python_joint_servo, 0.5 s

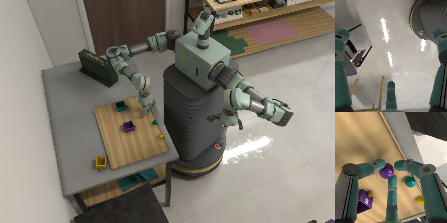R joints 84 29 -90 123 -126 107 141, 368 -80 52, -8 3 -100, -16 99 4, 24, tips 0 -21 147, 13 7 144, -19 14 147. L joints 148 79 -110 117 -134 161 -119, 299 428 309, 0 0 -100, 0 -100 0, 142, tips 0 82 147, 71 -41 147, -71 -41 147. Torso joints 285. Base. Camera 1040 835 1467, -42 -46 -79, -74 67 1
right.servo_j([1.458, 0.508, -1.578, 2.145, -2.207, 1.860, 2.453])
right.gripper.move(0.024)
right.move_thumb(0.000, -0.021, 0.147)
right.move_index(0.013, 0.007, 0.144)
right.move_middle(-0.019, 0.014, 0.147)
left.servo_j([2.581, 1.378, -1.922, 2.035, -2.335, 2.809, -2.075])
left.gripper.move(0.142)
left.move_thumb(0.000, 0.082, 0.147)
left.move_index(0.071, -0.041, 0.147)
left.move_middle(-0.071, -0.041, 0.147)
torso.move(0.285)
base.move(0.000, 0.000, 0.000)

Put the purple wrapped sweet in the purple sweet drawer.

right.servo_j([1.549, 0.386, -1.610, 1.586, -2.103, 1.837, 2.029])
right.gripper.move(0.009)
right.move_thumb(0.000, -0.014, 0.144)
right.move_index(0.013, 0.008, 0.144)
right.move_middle(-0.013, 0.006, 0.144)
left.servo_j([2.582, 1.378, -1.922, 2.036, -2.335, 2.810, -2.075])
